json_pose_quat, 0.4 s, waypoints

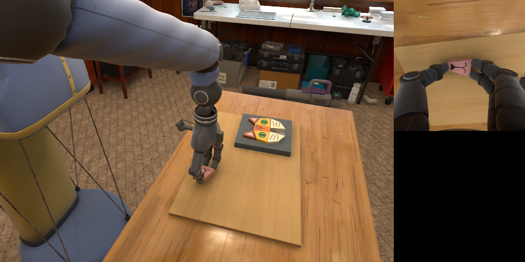R 679 -59 813, 1 0 -100, 16 99 0, 48, tips 0 -35 176, 15 35 178, -15 35 178. Base. Camera 832 -646 1393, -24 78 -58, 96 29 0
{"arm": {"position": [0.679, -0.059, 0.813], "rotation": [0.004, 0.082, 0.997, 0.001], "gripper": 0.048, "thumb": [0.000, -0.035, 0.176], "index": [0.015, 0.035, 0.178], "middle": [-0.015, 0.035, 0.178]}, "base": [0.000, 0.000, 0.000]}

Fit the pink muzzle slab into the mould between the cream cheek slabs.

{"arm": {"position": [0.691, -0.045, 0.843], "gripper": 0.034, "thumb": [0.000, -0.025, 0.174], "index": [0.015, 0.028, 0.176], "middle": [-0.015, 0.027, 0.176]}}
